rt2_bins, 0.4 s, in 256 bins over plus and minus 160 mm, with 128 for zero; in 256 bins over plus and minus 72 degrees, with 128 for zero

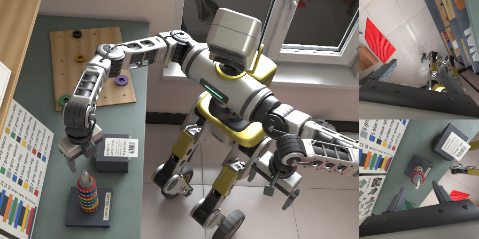R 563 -93 269, 0 0 -100, -100 3 0, 65. L 260 338 285, 0 0 -100, 0 -100 0, 110. Base. Camera 917 488 1323, -50 -37 -78, -69 72 9

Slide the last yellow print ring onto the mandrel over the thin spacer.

0 84 72 115 128 128 139 104 128 128 128 128 128 128 0 128 128 128
